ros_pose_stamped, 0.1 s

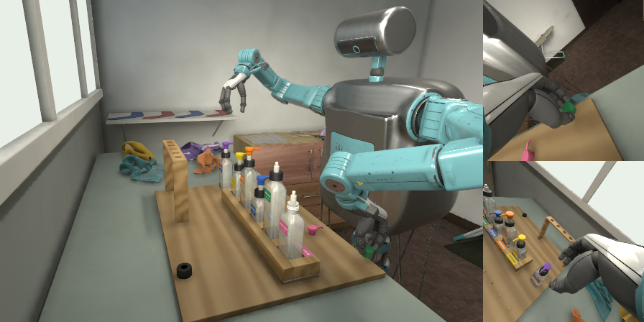R 391 -342 312, -6 19 -98, 95 32 0, 44, tips 15 17 124, 24 77 125, 6 76 126. L 256 247 57, 0 0 -100, 98 21 0, 19, tips 16 -30 124, 24 -65 125, 6 -64 126. Base. Camera 749 745 447, -32 -90 -28, -94 33 2
right_pose: {position: {x: 0.3910, y: -0.3420, z: 0.3122}, orientation: {x: -0.581, y: -0.807, z: -0.060, w: 0.083}}
right_gripper: {position: 0.0441}
right_thumb: {thumb_x: 0.0150, thumb_y: 0.0173, thumb_z: 0.1245}
right_index: {index_x: 0.0236, index_y: 0.0768, index_z: 0.1255}
right_middle: {middle_x: 0.0059, middle_y: 0.0761, middle_z: 0.1257}
left_pose: {position: {x: 0.2555, y: 0.2467, z: 0.0567}, orientation: {x: 0.630, y: 0.777, z: 0.001, w: 0.002}}
left_gripper: {position: 0.0188}
left_thumb: {thumb_x: 0.0157, thumb_y: -0.0304, thumb_z: 0.1239}
left_index: {index_x: 0.0236, index_y: -0.0648, index_z: 0.1251}
left_middle: {middle_x: 0.0065, middle_y: -0.0637, middle_z: 0.1255}
base: {forward: 0.0000, left: 0.0000, turn_left: 0.000}

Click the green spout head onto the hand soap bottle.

right_pose: {position: {x: 0.3910, y: -0.3419, z: 0.3123}, orientation: {x: -0.582, y: -0.807, z: -0.060, w: 0.082}}
right_gripper: {position: 0.0440}
right_thumb: {thumb_x: 0.0146, thumb_y: 0.0176, thumb_z: 0.1242}
right_middle: {middle_x: 0.0059, middle_y: 0.0757, middle_z: 0.1257}
left_pose: {position: {x: 0.2655, y: 0.2517, z: 0.0747}, orientation: {x: 0.571, y: 0.821, z: 0.001, w: 0.002}}
left_gripper: {position: 0.0039}
left_thumb: {thumb_x: 0.0157, thumb_y: -0.0434, thumb_z: 0.1199}
left_index: {index_x: 0.0227, index_y: -0.0594, index_z: 0.1240}
left_middle: {middle_x: 0.0062, middle_y: -0.0565, middle_z: 0.1232}
base: {forward: 0.0000, left: 0.0001, turn_left: 0.000}
